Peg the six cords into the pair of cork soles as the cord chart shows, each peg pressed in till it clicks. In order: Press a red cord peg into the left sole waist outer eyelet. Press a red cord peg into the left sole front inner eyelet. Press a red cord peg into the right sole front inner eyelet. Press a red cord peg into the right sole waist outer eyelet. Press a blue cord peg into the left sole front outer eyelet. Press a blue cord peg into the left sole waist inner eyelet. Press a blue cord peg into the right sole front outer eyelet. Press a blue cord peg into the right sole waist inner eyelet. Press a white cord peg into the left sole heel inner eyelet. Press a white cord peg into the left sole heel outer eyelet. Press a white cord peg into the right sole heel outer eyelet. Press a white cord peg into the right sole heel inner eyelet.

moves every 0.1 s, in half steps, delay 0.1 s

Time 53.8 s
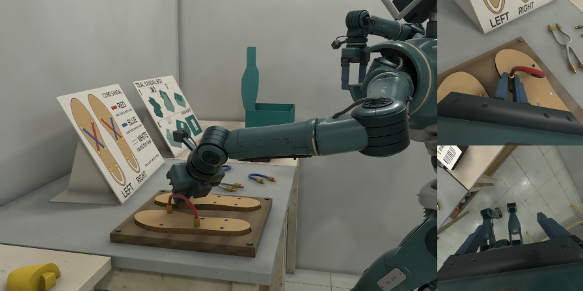C513 R612532618499600500568501574110e675490658 L478585489462571559584501554011e568533430

L503500500
hold
L502500501497500498500
L502494497479500487500
L503486492459500475500
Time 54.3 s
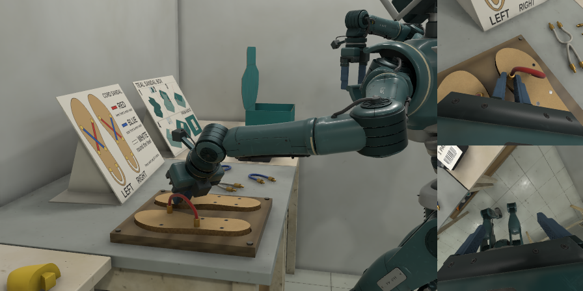C513 R612532618499600500568500574110e674490658 L478585489464575556584500554017e566530431

L504482495448500469500e437454526
L502484494450500471483e436470533
L501488496469500482500
L500496497489500492500
hold
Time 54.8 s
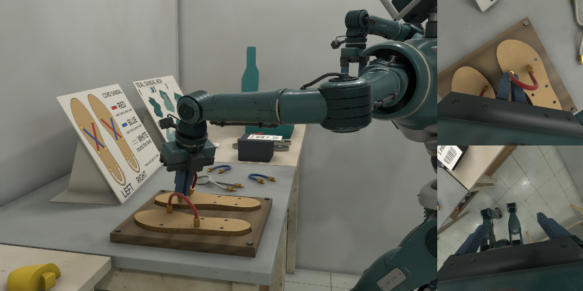C513 R612532618499600500568500574110e674490658 L479582488483595526584500554005e554523436

hold
L500506500
L500514500
L500518500
L501524498
